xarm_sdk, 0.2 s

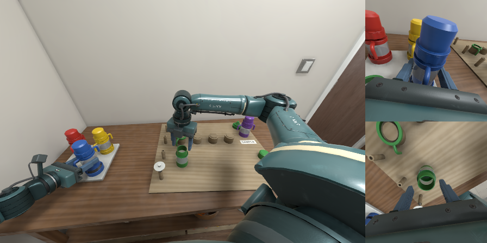R 421 -267 952, 0 1 -100, -84 -55 -1, 64. L 611 83 912, 62 -72 -30, -76 -65 -2, 57. Base. Head -35 34. Camera 102 -50 1335, 68 -47 -56, -57 -82 0
right.set_servo_cartesian([420.6, -267.1, 952.1, -179.6, 0.6, -56.9])
right.set_gripper_position(495)
left.set_servo_cartesian([610.9, 83.4, 912.0, -176.5, -72.6, -53.1])
left.set_gripper_position(439)
base.move(0.0, 0.0, 0.0)
head.move(-34.8, 33.9)

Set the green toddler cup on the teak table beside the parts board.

right.set_servo_cartesian([420.6, -267.1, 947.6, -179.5, 0.6, -56.9])
right.set_gripper_position(480)
left.set_servo_cartesian([610.8, 82.5, 907.7, -176.4, -72.7, -53.1])
left.set_gripper_position(367)
head.move(-34.7, 33.9)
